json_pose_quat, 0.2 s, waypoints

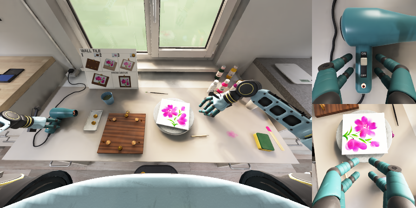R 435 -268 154, 11 46 -88, 97 -24 -1, 20, tips 19 -18 131, 19 18 131, -19 18 131, -19 -18 131. L 402 662 30, 34 0 -94, -1 -100 0, 50, tips 19 33 131, 19 -34 132, -19 -33 131, -19 33 131. Base. Head 0 55. Camera 124 1 653, 57 0 -82, 0 -100 0
{"right": {"position": [0.435, -0.268, 0.154], "rotation": [0.151, -0.765, -0.597, -0.187], "gripper": 0.020, "thumb": [0.019, -0.018, 0.131], "index": [0.019, 0.018, 0.131], "middle": [-0.019, 0.018, 0.131], "ring": [-0.019, -0.018, 0.131]}, "left": {"position": [0.402, 0.662, 0.030], "rotation": [0.001, 0.985, -0.007, 0.173], "gripper": 0.050, "thumb": [0.019, 0.033, 0.131], "index": [0.019, -0.034, 0.132], "middle": [-0.019, -0.033, 0.131], "ring": [-0.019, 0.033, 0.131]}, "base": [0.000, 0.000, 0.000], "head": [-0.001, 0.960]}

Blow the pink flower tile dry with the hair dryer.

{"right": {"index": [0.019, 0.018, 0.132], "middle": [-0.019, 0.018, 0.132]}, "left": {"gripper": 0.041, "thumb": [0.019, 0.028, 0.131], "index": [0.019, -0.029, 0.132], "middle": [-0.019, -0.028, 0.131], "ring": [-0.019, 0.028, 0.131]}, "head": [0.001, 0.959]}
